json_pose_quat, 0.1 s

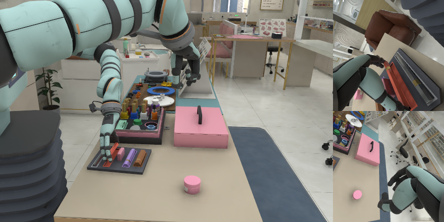R 500 -299 292, 0 0 -100, 76 65 0, 11, tips 14 23 90, 15 56 92, 5 37 62. L 344 -62 29, 21 -10 -97, 30 95 -4, 81, tips 13 20 97, 18 -99 98, 3 -98 102. Base. Camera 331 -881 466, 20 91 -35, 98 -21 2
{"right": {"position": [0.500, -0.299, 0.292], "rotation": [0.000, 0.420, 0.907, -0.001], "gripper": 0.011, "thumb": [0.014, 0.023, 0.090], "index": [0.015, 0.056, 0.092], "middle": [0.005, 0.037, 0.062]}, "left": {"position": [0.344, -0.062, 0.029], "rotation": [0.110, 0.147, 0.982, -0.036], "gripper": 0.081, "thumb": [0.013, 0.020, 0.097], "index": [0.018, -0.099, 0.098], "middle": [0.003, -0.098, 0.102]}, "base": [0.000, 0.000, 0.000]}

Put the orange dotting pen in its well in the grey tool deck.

{"right": {"rotation": [0.001, 0.420, 0.907, -0.001], "gripper": 0.010, "thumb": [0.015, 0.023, 0.090]}, "left": {"position": [0.344, -0.063, 0.022], "thumb": [0.013, 0.019, 0.098], "index": [0.018, -0.090, 0.102]}}
